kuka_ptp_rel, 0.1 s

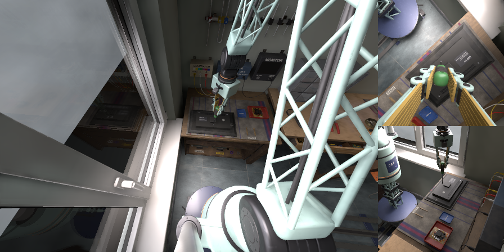R joints -8 32 129 0 18 -122, 599 82 247, 0 0 -100, 77 64 0, 30. Torso joints 211. Camera 49 216 882, 54 5 -84, 9 -100 0

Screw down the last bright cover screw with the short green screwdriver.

PTP_REL {A1 0.07, A2 0.00, A3 0.08, A4 0.14, A5 -0.16, A6 -9.29}
GRIP(0.0)
